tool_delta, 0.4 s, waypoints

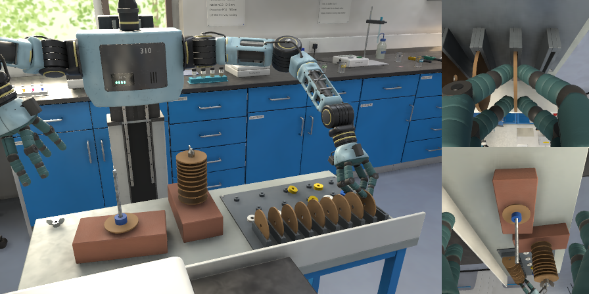R -362 310 653, 37 93 5, -14 0 99, 112, tips 19 -66 131, 19 66 131, -19 66 131, -19 -66 131. L 366 475 799, 20 77 -61, 95 0 31, 1, tips 19 8 132, 19 -9 132, -19 -8 131, -19 9 131. Base. Camera 534, 0 39 92, 100 0 0

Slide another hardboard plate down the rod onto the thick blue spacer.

R500500500t500500500i500500500m500500500r500500500 L487499484500500500499t500481491i500525486m500523487r500479488 B500500500
